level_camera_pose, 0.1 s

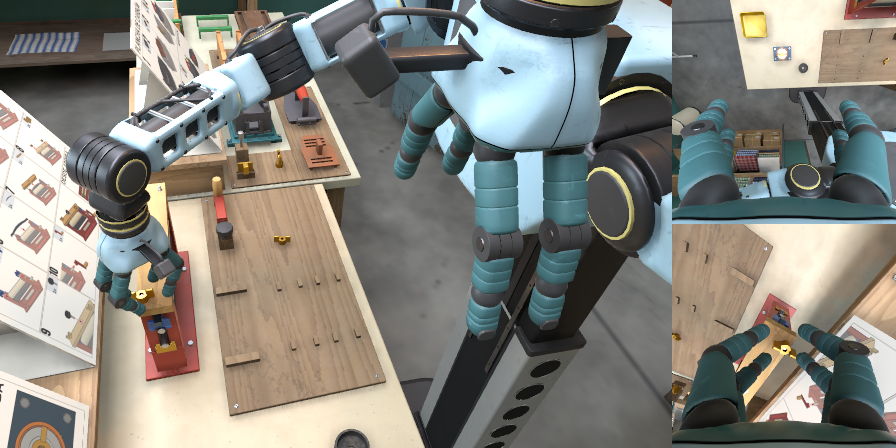R -228 601 468, 1 100 0, -68 0 -73, 29, tips 19 -22 131, 19 22 131, -19 22 131, -19 -23 131. L 98 218 232, 0 100 0, -22 0 98, 112, tips 19 66 131, 19 -66 131, -19 -66 131, -19 66 131. Base. Camera 1636, 5 69 72, 100 -7 0
R443650367501600500432500427029t500500500i500500500m500500500r500500500 L524554308500600500478500598112t500500500i500500500m500500500r500500500 B500500500

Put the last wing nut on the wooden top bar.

R444649369501600500434501425029t500499500m500501500
